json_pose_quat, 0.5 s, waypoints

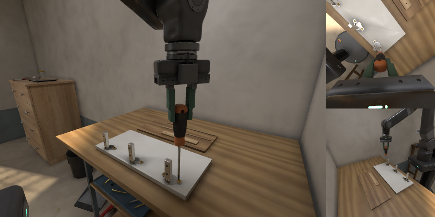R 486 -95 1007, 0 0 -100, 91 -42 0, 31. Base. Camera 248 -323 1120, 61 74 -28, 77 -64 -1
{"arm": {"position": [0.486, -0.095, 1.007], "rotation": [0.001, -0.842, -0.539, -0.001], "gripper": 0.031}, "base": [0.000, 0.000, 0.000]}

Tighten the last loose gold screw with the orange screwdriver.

{"arm": {"position": [0.485, -0.095, 1.001], "rotation": [0.002, -0.661, -0.750, 0.001], "gripper": 0.023}}
